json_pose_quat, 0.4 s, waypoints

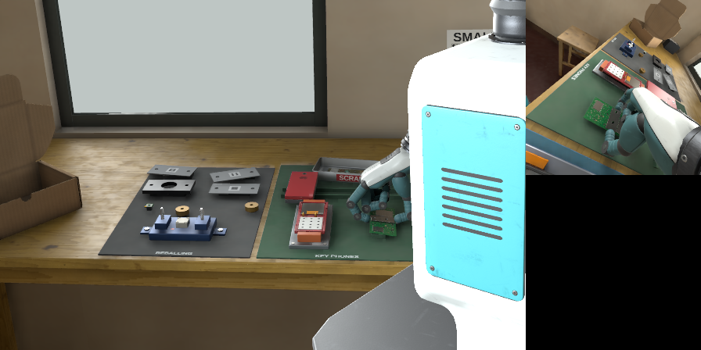R 462 -408 793, -8 11 -99, 79 61 0, 25, tips 16 19 107, 16 74 107, 6 44 67, -10 40 60, -22 40 54. Base. Camera -292 617 1429, 66 -64 -39, -71 -70 -5
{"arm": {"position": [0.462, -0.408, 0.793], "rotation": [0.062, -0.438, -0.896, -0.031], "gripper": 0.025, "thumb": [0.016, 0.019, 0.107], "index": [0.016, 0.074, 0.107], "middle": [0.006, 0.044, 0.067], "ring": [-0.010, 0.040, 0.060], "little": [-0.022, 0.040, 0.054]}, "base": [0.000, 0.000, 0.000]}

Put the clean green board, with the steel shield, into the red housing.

{"arm": {"position": [0.468, -0.401, 0.821], "gripper": 0.010, "thumb": [0.016, 0.022, 0.106], "index": [0.016, 0.071, 0.107], "middle": [0.006, 0.044, 0.065], "ring": [-0.010, 0.041, 0.059], "little": [-0.021, 0.041, 0.053]}}
